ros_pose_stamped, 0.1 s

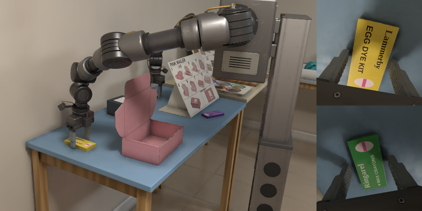R 553 -537 19, 0 0 -100, -97 26 0, 62. L 631 204 20, 5 -2 -100, -26 -97 0, 67. Base. Camera -16 1344 629, 26 -91 -33, -95 -29 5
right_pose: {position: {x: 0.5529, y: -0.5367, z: 0.0193}, orientation: {x: -0.610, y: 0.792, z: 0.003, w: 0.000}}
right_gripper: {position: 0.0618}
left_pose: {position: {x: 0.6309, y: 0.2041, z: 0.0200}, orientation: {x: 0.991, y: -0.131, z: 0.025, w: 0.005}}
left_gripper: {position: 0.0674}
base: {forward: 0.0000, left: 0.0000, turn_left: 0.000}

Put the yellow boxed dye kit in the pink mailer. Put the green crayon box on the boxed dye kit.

right_pose: {position: {x: 0.5526, y: -0.5372, z: 0.0150}, orientation: {x: -0.610, y: 0.793, z: 0.002, w: 0.001}}
right_gripper: {position: 0.0388}
left_pose: {position: {x: 0.6310, y: 0.2038, z: 0.0158}, orientation: {x: 0.991, y: -0.130, z: 0.026, w: 0.003}}
left_gripper: {position: 0.0524}
base: {forward: 0.0001, left: 0.0000, turn_left: 0.000}
